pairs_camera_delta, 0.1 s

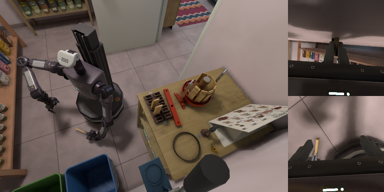R -894 115 1354, -6 48 87, 3 -87 48, 110. L -676 430 1539, -86 -8 50, -35 81 -47, 8. Base. Camera 1618, 6 -48 -87

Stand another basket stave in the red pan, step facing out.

R: position x=+0 y=+0 z=+0 | L: position x=+0 y=-3 z=-5 rotation rx=-0.1 ry=+0.0 rz=+0.0 grip=-8 | base forward=+0 left=+0 turn_left=+0.0
